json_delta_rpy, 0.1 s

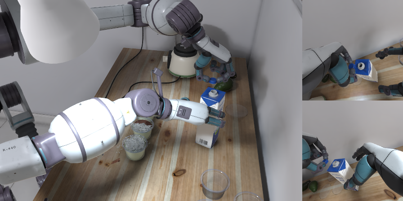R 572 573 199, -33 74 -58, 91 41 0, 103, tips 22 -4 153, 30 119 155, 6 120 154. L 517 660 254, 0 0 -100, -57 -82 0, 10, tips 24 -36 133, 26 -78 135, 9 -56 78. Camera 1114 0 815, -67 45 -60, 56 83 0

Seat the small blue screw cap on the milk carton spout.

{"right": {"position": {"x": -3.8, "y": 10.5, "z": -6.9}, "grip": 0.79, "index": {"index_x": 0.0, "index_y": -0.9, "index_z": 0.0}}, "left": {"position": {"x": 0.1, "y": -0.1, "z": 0.0}, "rotation": {"roll": 0.0, "pitch": 0.0, "yaw": 1.0}, "grip": 0.00}}
